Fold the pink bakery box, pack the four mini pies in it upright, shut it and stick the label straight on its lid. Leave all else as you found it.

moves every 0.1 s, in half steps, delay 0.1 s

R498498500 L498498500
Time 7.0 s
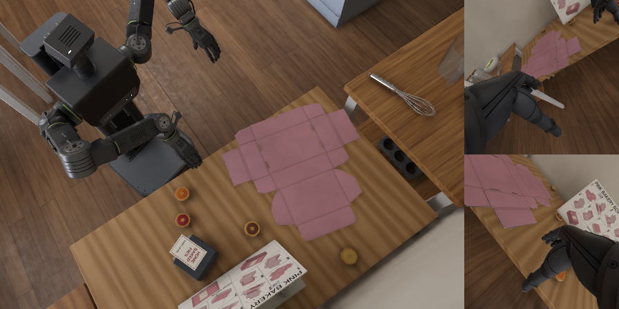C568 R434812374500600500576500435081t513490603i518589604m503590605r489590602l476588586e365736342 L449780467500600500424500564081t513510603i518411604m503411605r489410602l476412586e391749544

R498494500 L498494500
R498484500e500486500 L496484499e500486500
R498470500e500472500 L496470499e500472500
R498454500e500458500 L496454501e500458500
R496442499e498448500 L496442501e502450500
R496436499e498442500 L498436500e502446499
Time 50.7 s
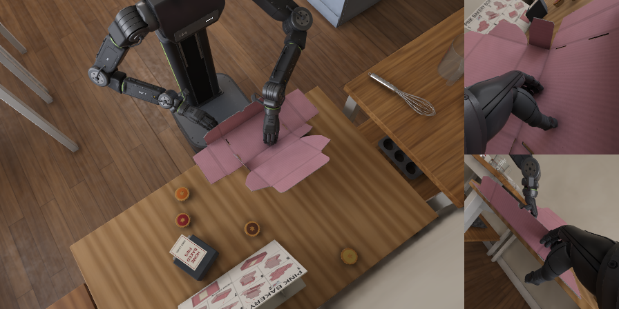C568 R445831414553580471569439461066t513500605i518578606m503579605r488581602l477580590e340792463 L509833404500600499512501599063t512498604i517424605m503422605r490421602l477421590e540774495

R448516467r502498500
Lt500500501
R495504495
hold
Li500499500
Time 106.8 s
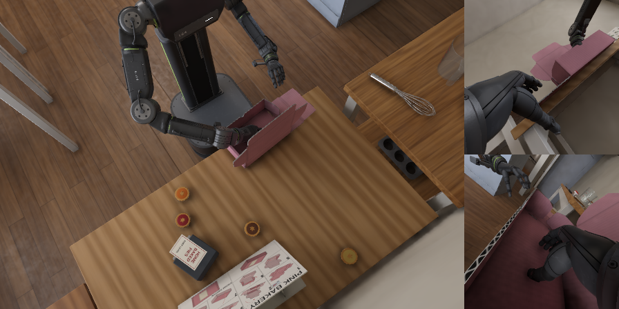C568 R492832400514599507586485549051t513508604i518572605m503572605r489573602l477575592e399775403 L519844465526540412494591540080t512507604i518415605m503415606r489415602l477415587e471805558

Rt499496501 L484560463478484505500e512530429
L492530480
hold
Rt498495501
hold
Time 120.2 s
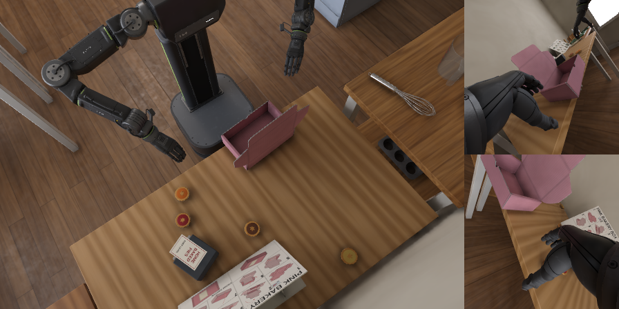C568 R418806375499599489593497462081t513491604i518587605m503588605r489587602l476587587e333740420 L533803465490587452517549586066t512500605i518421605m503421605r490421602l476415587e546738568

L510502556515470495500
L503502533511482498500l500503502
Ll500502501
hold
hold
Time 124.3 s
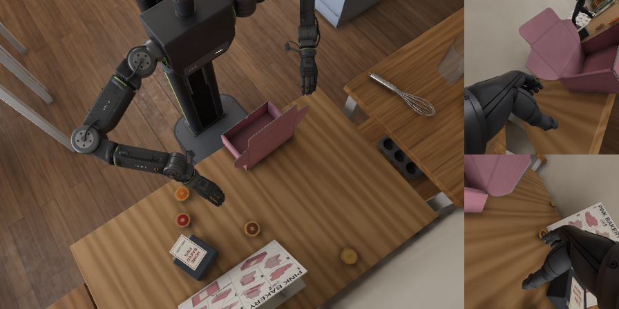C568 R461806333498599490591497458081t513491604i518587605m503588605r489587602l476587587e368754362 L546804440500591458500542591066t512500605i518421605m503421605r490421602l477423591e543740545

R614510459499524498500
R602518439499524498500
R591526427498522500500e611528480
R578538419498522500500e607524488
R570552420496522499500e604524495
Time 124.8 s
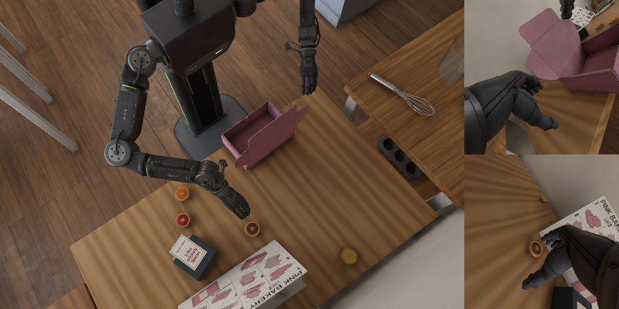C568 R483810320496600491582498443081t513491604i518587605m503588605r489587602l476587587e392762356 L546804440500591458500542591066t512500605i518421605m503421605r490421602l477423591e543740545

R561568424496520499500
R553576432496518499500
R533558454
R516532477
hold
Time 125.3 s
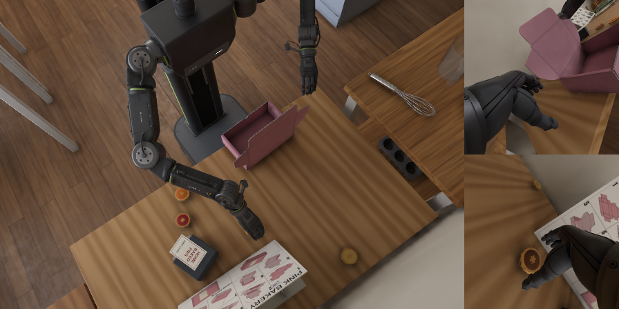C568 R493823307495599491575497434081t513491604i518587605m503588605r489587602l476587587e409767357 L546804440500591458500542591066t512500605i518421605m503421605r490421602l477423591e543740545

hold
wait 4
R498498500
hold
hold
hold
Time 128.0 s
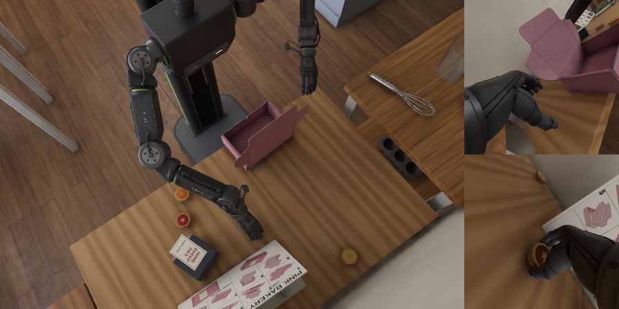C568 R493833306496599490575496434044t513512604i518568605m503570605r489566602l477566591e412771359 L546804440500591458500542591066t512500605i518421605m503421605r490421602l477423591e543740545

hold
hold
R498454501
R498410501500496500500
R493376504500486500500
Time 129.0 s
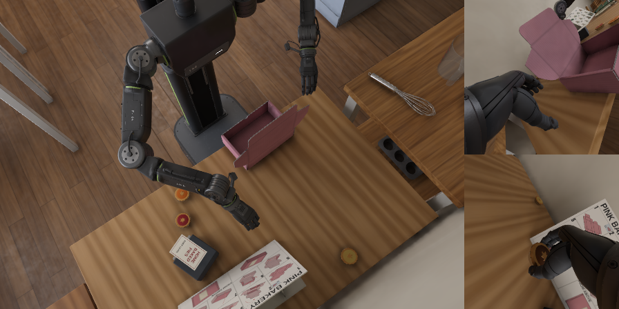C568 R486806315498599488588496453042t513514604i518567605m503569605r490565602l477566591e395760355 L546804440500591458500542591066t512500605i518421605m503421605r490421602l477423591e543739545

R413494603502460500500t501509499i499495500m500498500l500499500
R412500605502460500500
R412502605504460501500
R412502605504460501500
R410502605504460501500
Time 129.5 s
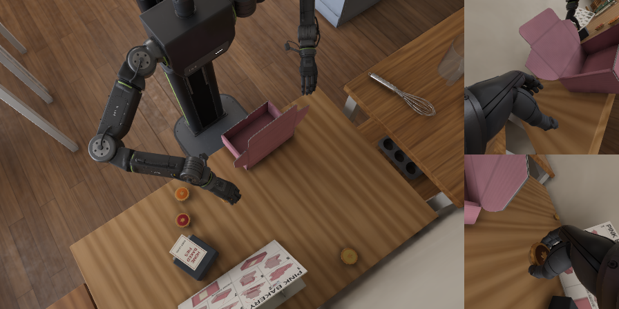C568 R468805337502599488598496480041t514514604i517567605m503569605r490565602l477565591e372756361 L546804440500591458500542591066t512500605i518421605m503421605r490421602l477423591e543739545

R412500605502460500500
R423500610502460500500
R445500615504460501500
R490502613503460503500
R539502606503460503500e538518478
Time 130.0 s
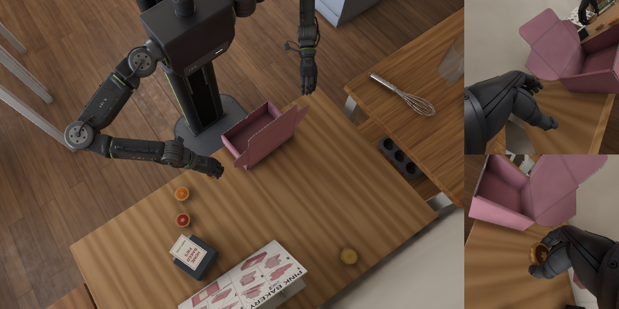C568 R455805360505599489599496509041t514514604i517567605m503569605r490565602l477565591e358749368 L545803440500591458500542591066t512500605i518421605m503421605r490421602l477423591e543740545

R579502594502460500500e576546462
R598500584502460500500e603552456
R605500578500462500500e616556459
R605498578500462500500
R605498578500462498500
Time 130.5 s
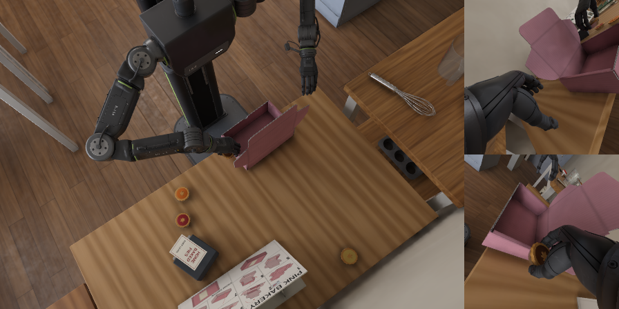C568 R475806377507599491593497537041t514515604i517567605m503569605r490565602l477565591e378760359 L546804440500591458500542591066t512500605i518421605m503421605r490421602l477423591e543740545

R605498578500460498500
R606498576500464498500t499508499i500494499r499499500
R606500576500468500500
R606504576500480498500
R600514572
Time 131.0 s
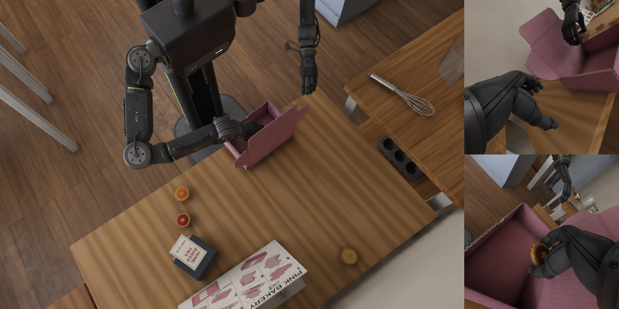C568 R499807393508599494581497559040t513515604i517566605m503569605r489565602l477565591e407767357 L546804440500591458500542591066t512500605i518421605m503421605r490421602l477423591e543740545

R585542561e596530528
R563576545
R535606527
R513618513
R499600504
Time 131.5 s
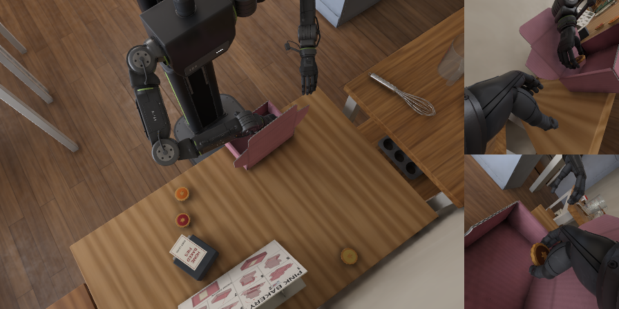C568 R512822402509599494580496560040t513515604i517566605m503569605r489565602l477565591e421776364 L546804440500591458500542591066t512500605i518421605m503421605r490421602l477423591e543740545

R496570499
R496538499
R496516499
hold
hold
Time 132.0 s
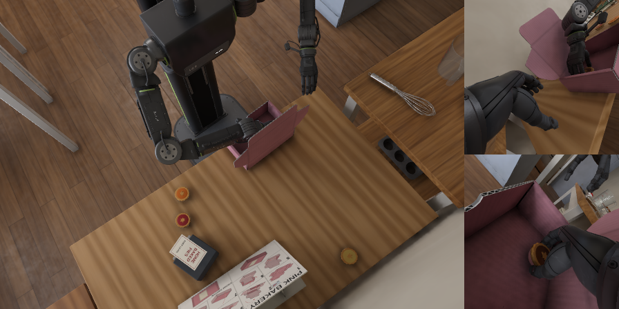C568 R512832402509599494580496560040t513515604i517566605m503569605r489565602l477565591e421780366 L546804440500591458500542591066t512500605i518421605m503421605r490421602l477423591e543740545

hold
Rt501506499i500496500
Rt500502500i500499500m500499500
Rt500499500i500501500m500501500r500501500l500501500
Rt500499500i500501500m500502500r500502500l500502500
Rt500498500i500502500m500502500r500503500l500503500
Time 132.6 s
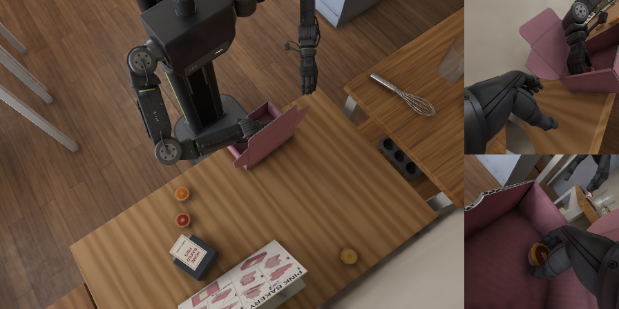C568 R512832402509599494580496560043t513513604i517568605m503570605r489566602l477566591e420780366 L546804440500591458500542591066t512500605i518421605m503421605r490421602l477423591e543740545

Rt500498500i500502500m500503500r500503500l500503500
Rt500493500i500506500m500506500r500507500l500507500
Rt500488500i500511500m500511500r500512500l500513498
Rt500484500i500515500m500514500r500515500l499515496
Rt500485499i500512500m500513500r501514500l499512495
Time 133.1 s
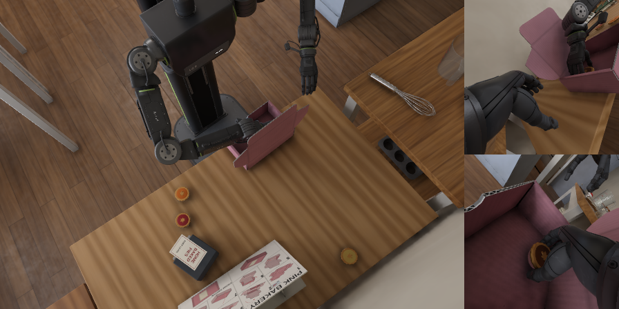C568 R512832402509599494580496560067t513501605i517580605m503581605r489579602l477580590e420780366 L546804440500591458500542591066t512500605i518421605m503421605r490421602l477423591e543740545

Ri500507500m500507500
Rm500502500
hold
hold
Rl500499501
hold
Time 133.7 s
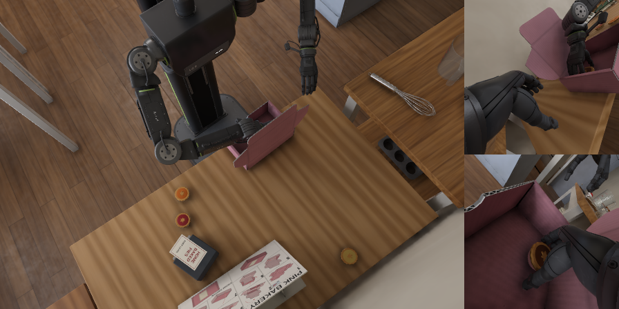C568 R512832402509599494580496560081t513491604i517585605m503588605r490587602l476587586e420780366 L546804440500591458500542591066t512500605i518421605m503421605r490421602l477423591e543740545

Rl501500500
hold
R498492500l500501500
R498456500
R498414500
R493384496500506500500
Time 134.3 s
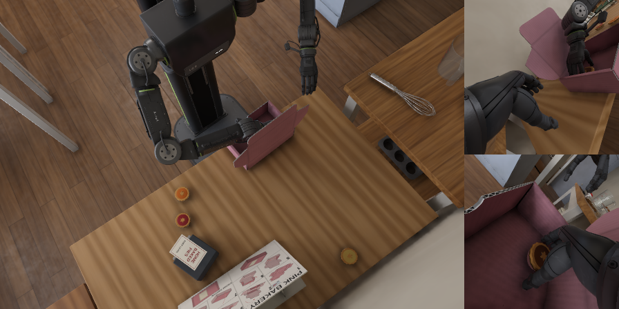C568 R512828402510599494580496560081t513491604i517585605m503588605r490587602l477586587e420777365 L546804440500591458500542591066t512500605i518421605m503421605r490421602l477423591e543740545

R483378492500510502500
R459398474500516502500
R433426454500520500500
R408462436500522500500e396468470
R395488429500522500500
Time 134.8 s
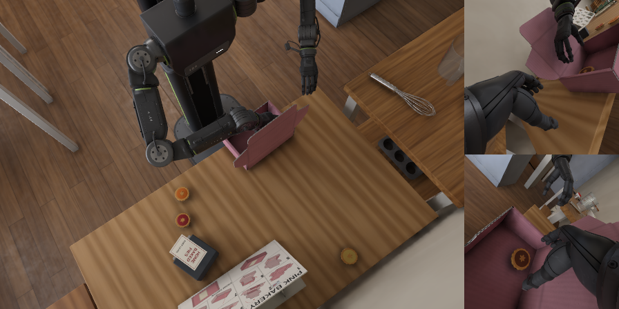C568 R505807397509599493586496552081t513491604i517585605m503588605r490587602l476587586e411769358 L546804440500591458500542591066t512500605i518421605m503421605r490421602l477423591e543740545

R392502426500522502500
R390508425501522502500
R390508425501522502500
R390510425502522500500
R390508423500522500500
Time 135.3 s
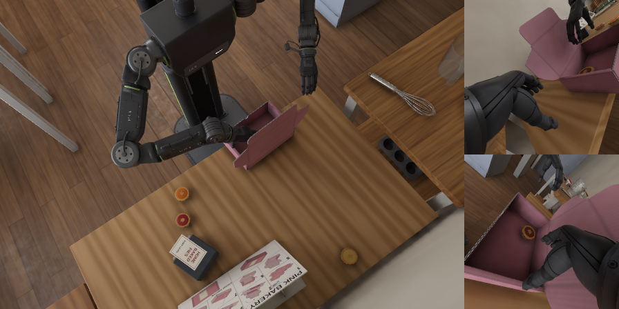C568 R482807382508599492593496537081t513491604i517585605m503588605r490587602l476587586e383763359 L546804440500591458500542591066t512500605i518421605m503421605r490421602l477423591e543739545

R390510423500522502500
R392508424500522502500
R392508426500522502500
R392508426500522502500
R392508426500522500500
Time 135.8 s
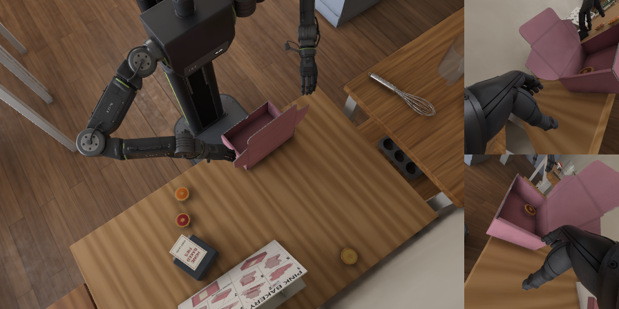C568 R459809366506599491598496522081t513491604i517585605m503588605r490587602l476587586e359751367 L546804440500591458500542591066t512500605i518421605m503421605r490421602l477423591e543740545

R394508424500522500500
R394512426500522500500
R396524427500522502500
R401540430500522502500
R410560438500518502500
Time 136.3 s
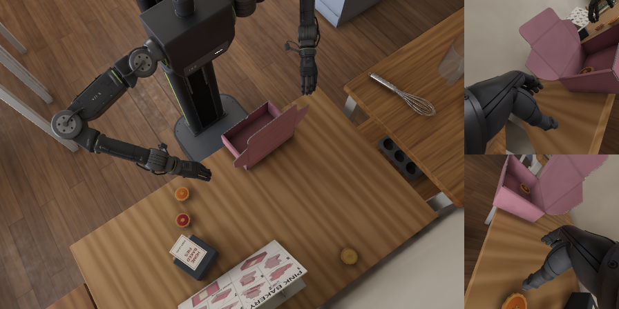C568 R436812350505599490600496506081t513491604i517585605m503588605r490587602l476587586e347740376 L546804440500591458500542591066t512500605i518421605m503421605r490421602l477423591e543740545

R420574447498514501500
R446558465
R472532481
hold
R498500501
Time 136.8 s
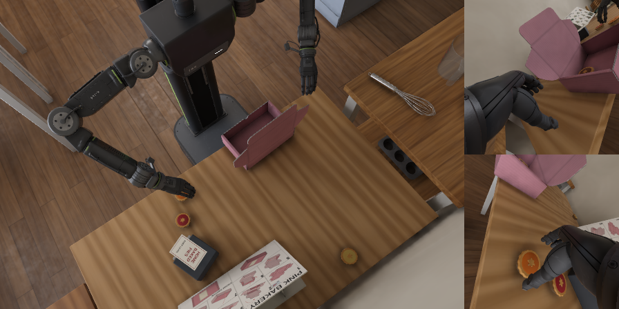C568 R424823341503599489600496498081t513491604i517585605m503588605r490587602l476587586e346740377 L545803440500591458500542591066t512500605i518421605m503421605r490421602l477423591e543740545

hold
hold
hold
hold
R501498502
hold
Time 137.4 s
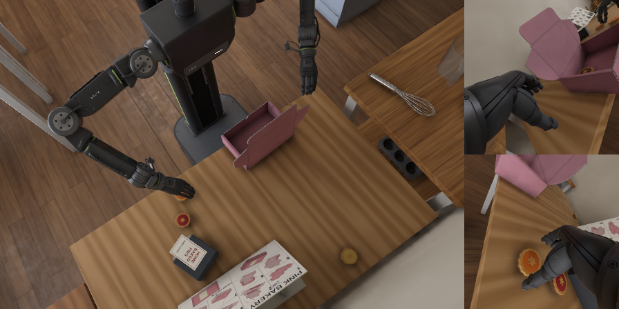C568 R424823342503599489600497498081t513491604i517585605m503588605r490587602l476587586e346740377 L546804440500591458500542591066t512500605i518421605m503421605r490421602l477423591e543740545

hold
hold
R498516501t500506501i500499500m500498500r500497500
R496536501t500512501i500494500m500492500r500491500l500495502
R494550501t500515501i500491500m500488500r500488500l500493504
R494550501t500512500m500488500r500488500
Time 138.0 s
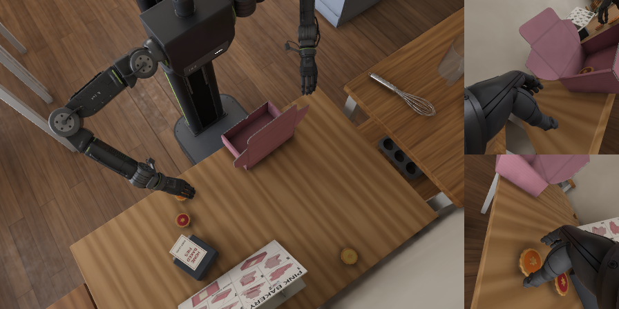C568 R424827342503599489600497498070t513500605i517580606m503583605r490581602l477584588e348742376 L546803440500591458500542591066t512500605i518421605m503421605r490421602l477423591e543740545

R494534501t500511500i500492499m500488500r500488500l500493503
Rt500513500i500491500m500488500r500488500l501491502
R498504501500500500500t500503500i500490500m500501500r500488500l500490502
Ri500499500m500500499r499500500
Rt500507499m500499499r500500499
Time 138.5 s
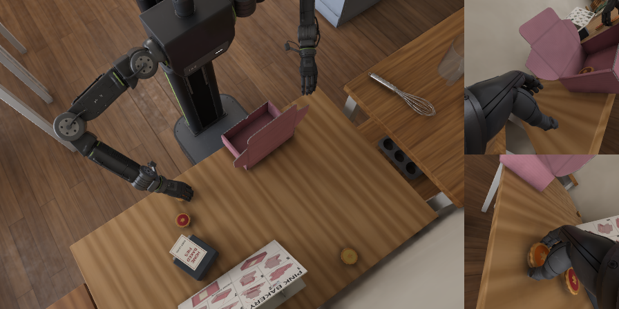C568 R423832341503599489600497498049t513508605i517569606m503572606r489566602l477571592e349745375 L546804440500591458500542591066t512500605i518421605m503421605r490421602l477423591e543740545

Rt500513499i500500499m500497500r500501500l500498500
Rt500511499i500498500
Ri500495500m500496500
Rt499508499i500494500m500495499r501498500l500499500
hold
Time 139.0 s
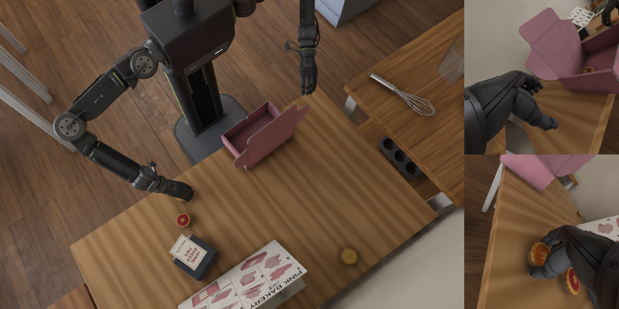C568 R423832341503599489600497498046t513513604i517571605m503572605r489569602l477568592e349745375 L546804440500591458500542591066t512500605i518421605m503421605r490421602l477423591e543740545

hold
Ri500496500r500498499
hold
hold
Rt500508499i500496500m500496500r500498500l500498500
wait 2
R500454502500498500500
R500410502500496500500
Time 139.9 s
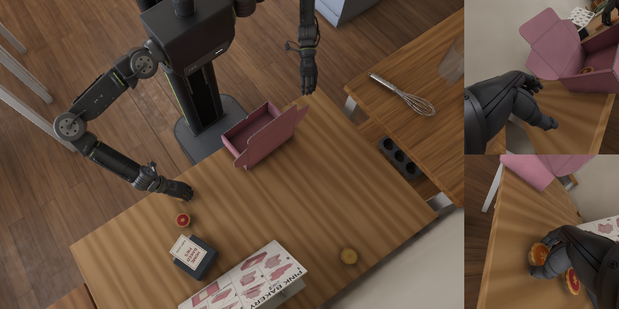C568 R423831342503599490600497498043t513514604i517568605m503569605r490567602l477566592e348744376 L546804440500591458500542591066t512500605i518421605m503421605r490421602l477423591e543740545

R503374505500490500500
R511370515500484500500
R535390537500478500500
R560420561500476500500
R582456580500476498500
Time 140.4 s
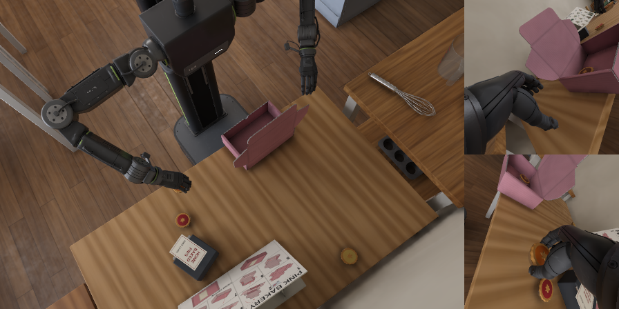C568 R428807346504599489599497510040t513515604i517567605m503569605r490566602l477565592e344735379 L545803440500591458500542591066t512500605i518421605m503421605r490421602l477423591e543740545

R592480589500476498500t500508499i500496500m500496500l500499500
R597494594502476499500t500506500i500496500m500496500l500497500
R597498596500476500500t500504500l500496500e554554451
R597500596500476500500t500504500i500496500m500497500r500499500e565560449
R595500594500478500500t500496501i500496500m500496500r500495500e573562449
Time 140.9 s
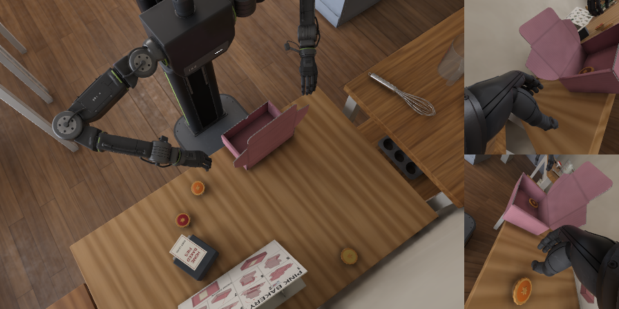C568 R449805365506599490596497527025t513525603i517561605m503563605r490565602l477562592e353745371 L546803440500591458500542591066t512500605i518421605m503421605r490421602l477423591e543740545

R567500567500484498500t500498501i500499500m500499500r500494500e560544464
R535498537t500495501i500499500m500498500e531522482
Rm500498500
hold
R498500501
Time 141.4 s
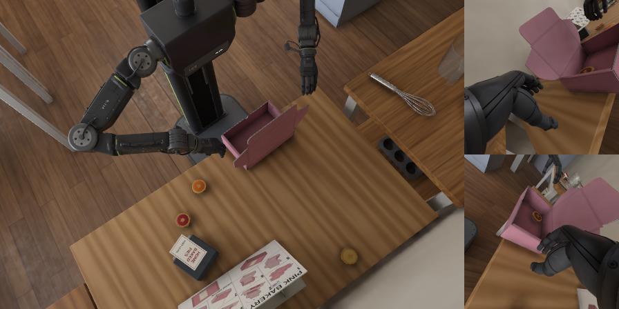C568 R458805374507599491594496534027t513520605i517559605m503560605r490560602l477561592e360751366 L546804440500591458500542591066t512500605i518421605m503421605r490421602l477423591e543739545

hold
R497500497500502500500t500496500i500504500m500504500r500504500l500504500
R489500487500506500500t500490500i500509500m500509500r500509500l500509500
R481502475500510500500t500485500i500514500m500514500r500514500l500512500
R475504466500514500500t500483500i500517500m500517500r500516500l500512498
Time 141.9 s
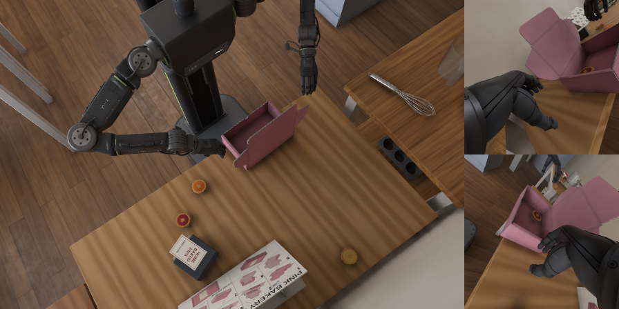C568 R456805372507599491595496531044t513511605i517568606m503568605r490568602l477571592e359750367 L546804440500591458500542591066t512500605i518421605m503421605r490421602l477423591e543739545

R476506464500516500500t500482500i500518500m500518500r500516500l500512496
R474506461500516500500t500485499i500513499m500514500r500514500l500512495
R476504464500516500500i500507499r500509500
R474504463500516500500l499506497
R476506464498516500500l499503498
